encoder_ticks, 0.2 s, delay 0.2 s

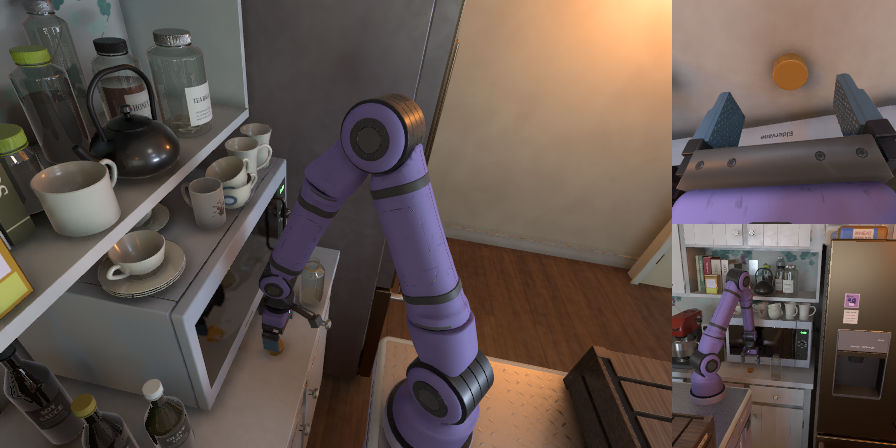R joints 36 26 18 137 -21 19 3, 610 -207 78, 2 1 -100, 5 100 1, 94. Camera 424 334 866, 10 -79 -61, -98 -18 8
2459,2339,2253,3610,1807,2261,2085,94

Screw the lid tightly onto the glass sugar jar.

2435,2347,2240,3608,1780,2264,2090,94
